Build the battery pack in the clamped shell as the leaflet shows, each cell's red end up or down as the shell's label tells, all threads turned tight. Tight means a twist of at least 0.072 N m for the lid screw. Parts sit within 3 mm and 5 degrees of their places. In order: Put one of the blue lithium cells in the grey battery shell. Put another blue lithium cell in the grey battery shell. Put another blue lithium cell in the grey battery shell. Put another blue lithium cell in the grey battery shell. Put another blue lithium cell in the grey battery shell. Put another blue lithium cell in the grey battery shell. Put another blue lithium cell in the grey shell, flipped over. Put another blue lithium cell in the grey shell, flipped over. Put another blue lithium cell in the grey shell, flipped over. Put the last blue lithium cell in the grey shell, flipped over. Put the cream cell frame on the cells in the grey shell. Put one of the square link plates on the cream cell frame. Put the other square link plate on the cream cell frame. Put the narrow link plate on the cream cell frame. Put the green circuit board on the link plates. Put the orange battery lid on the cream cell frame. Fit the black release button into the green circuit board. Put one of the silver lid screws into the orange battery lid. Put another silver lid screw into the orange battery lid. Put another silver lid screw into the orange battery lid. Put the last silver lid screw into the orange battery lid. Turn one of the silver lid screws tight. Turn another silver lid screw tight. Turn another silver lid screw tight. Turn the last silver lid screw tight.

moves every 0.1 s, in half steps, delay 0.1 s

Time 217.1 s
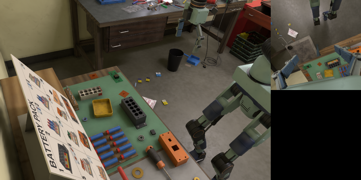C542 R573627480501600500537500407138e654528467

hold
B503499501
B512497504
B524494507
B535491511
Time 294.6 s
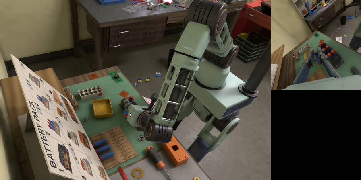C542 R512660416467538586594521526017e555560396

R509480556546468490500
R508490542537474491500
R504506526520486494500
R502518511508496497500
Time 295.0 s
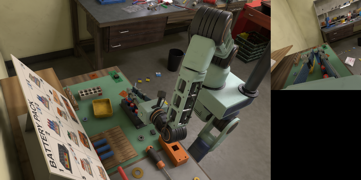C542 R513657426450516585587504550017e557563392

R502516503
R503506501500500500500
hold
hold
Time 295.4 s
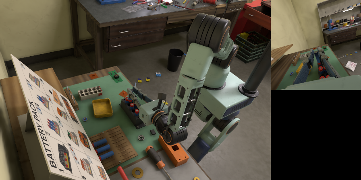C542 R514659427449513585586501552017e556566390

R497502499
R497506499
R500512500
R500518500500498500500
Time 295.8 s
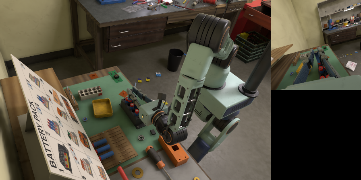C542 R513660427449513585586501552017e556566390

R500526500
R500530500
R500526500
R500520500
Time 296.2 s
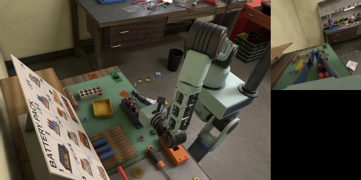C542 R513666427448513585585501552017e554572386

R500514500
R500510500
hold
hold
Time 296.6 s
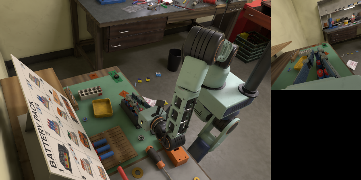C542 R513669427448513584585501552017e554574386

hold
R500508500
R500518500
R500522500
R500520500
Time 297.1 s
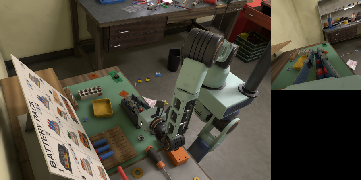C542 R513671427448513584585501552017e553577384

R500514500
hold
hold
hold
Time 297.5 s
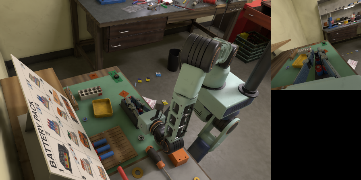C542 R513673427448513584585501552017e553578384

R500500500500500500510
R500500500500500500507
hold
hold
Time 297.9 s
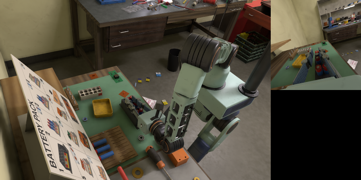C542 R513673427448513584585501552024e553578384

hold
hold
R500488500
R499476498498502501496
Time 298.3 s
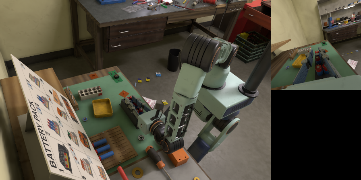C542 R513673427448513584585501552024e553577384

R496472486488510503500
R493476474477518505500
R489492460463528509500
R487506449454534513500
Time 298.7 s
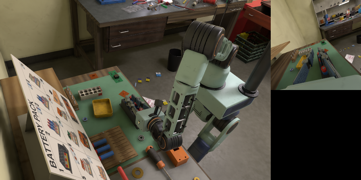C542 R512668422458526587591512540020e553569390

R484514441448538514500
R483514440446540513500
R481514441445540514500e481470548
R483514440445538514500
